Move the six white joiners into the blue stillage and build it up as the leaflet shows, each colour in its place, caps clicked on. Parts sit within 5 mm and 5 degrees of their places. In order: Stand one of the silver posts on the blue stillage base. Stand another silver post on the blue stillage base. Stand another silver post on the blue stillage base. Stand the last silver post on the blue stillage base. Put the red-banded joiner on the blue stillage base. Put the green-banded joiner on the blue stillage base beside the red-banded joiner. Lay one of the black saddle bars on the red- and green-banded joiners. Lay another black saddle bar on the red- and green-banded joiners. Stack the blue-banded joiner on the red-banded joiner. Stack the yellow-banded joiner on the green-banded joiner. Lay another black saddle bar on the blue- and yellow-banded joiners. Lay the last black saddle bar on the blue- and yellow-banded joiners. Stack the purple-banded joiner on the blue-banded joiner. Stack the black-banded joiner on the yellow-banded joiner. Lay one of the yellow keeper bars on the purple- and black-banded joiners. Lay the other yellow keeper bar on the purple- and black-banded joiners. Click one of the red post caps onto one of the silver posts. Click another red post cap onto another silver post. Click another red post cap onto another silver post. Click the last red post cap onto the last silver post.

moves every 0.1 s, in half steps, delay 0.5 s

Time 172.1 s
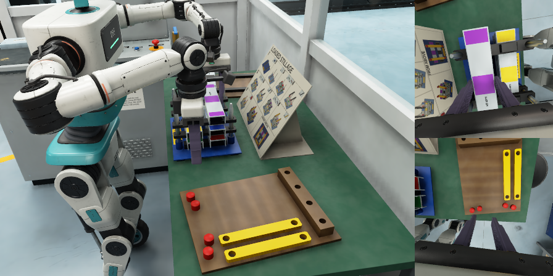C533 R491629426500600500502500400041e426572391 L503646530500600500401500488056e479576601

hold
hold
hold
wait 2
L500498500
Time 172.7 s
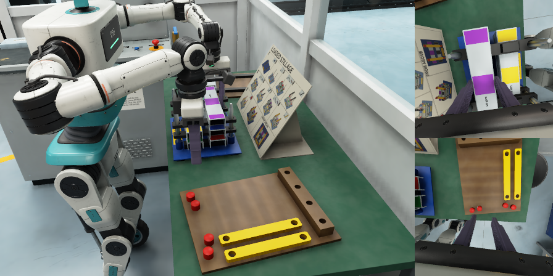C533 R491629426500600500502500400041e426572391 L503648530500600500401500488056e479578602

L500482500
L500464503
L499446514
L500438533
L501446561
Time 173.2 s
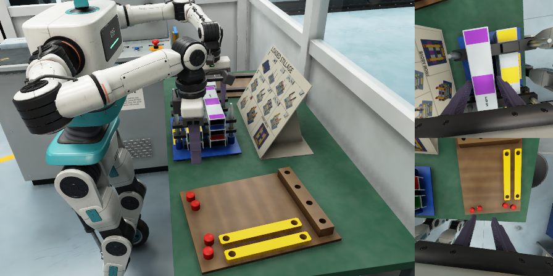C533 R491629426500600500502500400041e426572391 L503648530500600500401500488068e479578601

L499462586500502500500e472478573
L497480599500504500500
L499496600
L499510600501502501500
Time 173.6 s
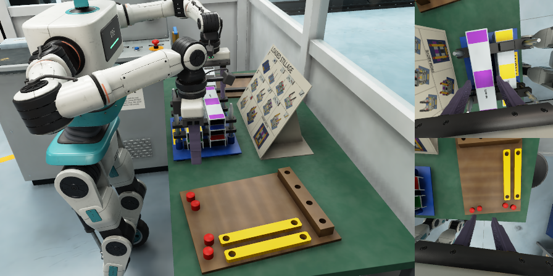C533 R491629426500600500502500400041e426572391 L503639532500600500401500488068e479575603

L500518602501502501500
L499524600501504501500
L500526599e447510564
L499528598501502501500
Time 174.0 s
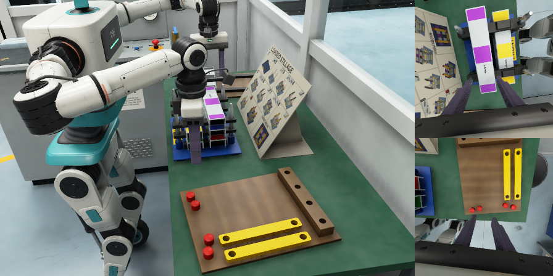C533 R491629426500600500502500400041e426573391 L502632551501600500401501490068e473570618

L499528598500502500500
L499530600
L500528599503504500500
L499528598
